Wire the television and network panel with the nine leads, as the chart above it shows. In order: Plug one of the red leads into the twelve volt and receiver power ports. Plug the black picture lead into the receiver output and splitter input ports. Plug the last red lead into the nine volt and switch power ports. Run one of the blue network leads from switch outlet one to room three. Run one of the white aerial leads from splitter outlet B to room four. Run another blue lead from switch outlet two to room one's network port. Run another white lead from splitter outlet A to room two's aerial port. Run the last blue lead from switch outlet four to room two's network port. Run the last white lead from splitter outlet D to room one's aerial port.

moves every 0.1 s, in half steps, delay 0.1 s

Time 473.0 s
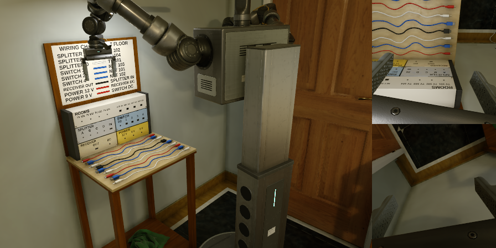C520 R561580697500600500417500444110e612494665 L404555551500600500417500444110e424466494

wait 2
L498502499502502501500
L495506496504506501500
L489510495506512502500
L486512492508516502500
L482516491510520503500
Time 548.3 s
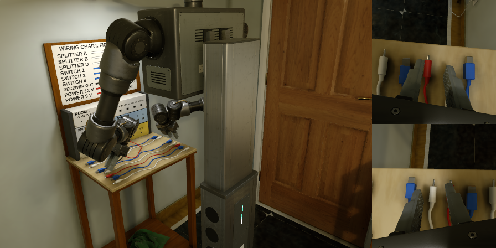C520 R477650604529582549586501448032e537597592 L405653524455582464437500578029e418597468

R511518491500516500500e494500500 L503506497500494500500
R505508495500508500500
hold
R500500500
hold
hold
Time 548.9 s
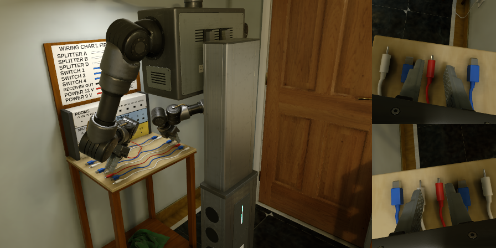C520 R480655602535582545578501438032e536597591 L406654523457582462434500575029e419597468

R500500500500502500490 L500502500500500500493
R502504499500506500500 L501504498500496500500
R507506498498508499500 L501508498500492500500e497498503
R509508498499510498500 L501510496500492500500
R507508498501510498500e494500500 L499510498500492500500
R504510499500508500500e495498503 L501510498502494501500
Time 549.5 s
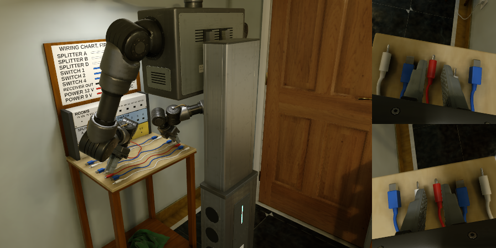C520 R481656602538582543575500433022e536598590 L406656523458582460431500572022e419597469

R504510501 L499512498502496501500
R502510501 L501512498500498500500
R501510498 L500510500
R500512500 L500510500
R500512500 L500512500
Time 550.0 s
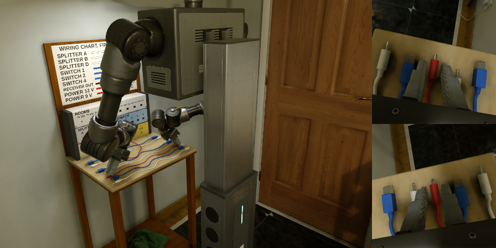C520 R481658602540582541572500431022e535598590 L406659523460582459429500570022e420598470

R500510500 L502510501
R501508498 L500508500
L500506500
hold
hold
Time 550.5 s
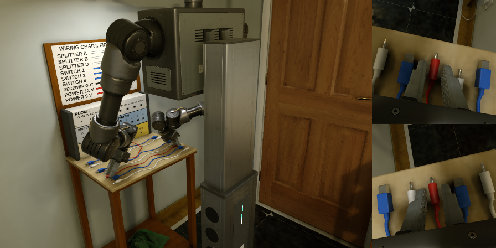C520 R482661602540582541572500431022e535598589 L406661523460582459429500570022e421598470

R498500499500500500478 L500500500500500500478
hold
hold
hold
hold
hold
